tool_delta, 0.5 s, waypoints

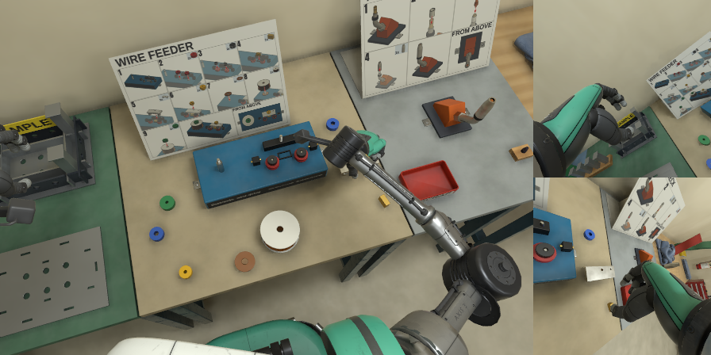R 198 841 414, 19 96 -19, 46 8 88, 26, tips 15 18 125, 15 76 126, 6 43 75, -10 40 66, -22 39 59. L -408 542 274, -7 93 36, 18 37 -91, 43, tips 15 -18 124, 24 -76 126, 6 -76 126, -10 -40 66, -22 -39 60. Camera 986, -3 91 41, 100 3 0

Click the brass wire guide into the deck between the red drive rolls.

R438505597515484563497t500501500i500498500m500500500r500500500l500500500 L500501500500500500501t500500500i500499500m500500500r500500500l500499499
